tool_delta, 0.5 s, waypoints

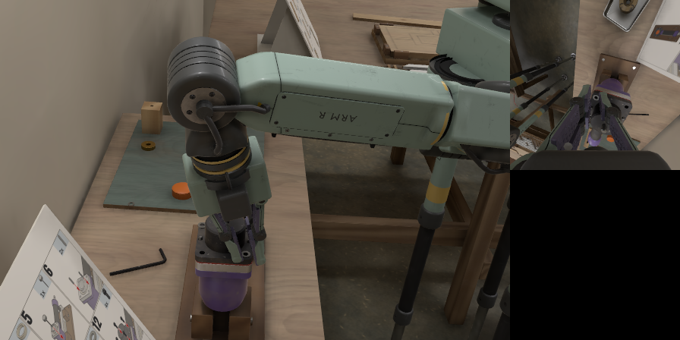R 18 475 598, 21 95 21, -95 25 -18, 13. Camera 666, 3 52 85, 100 -6 0

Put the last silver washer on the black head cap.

R499501468500500500504
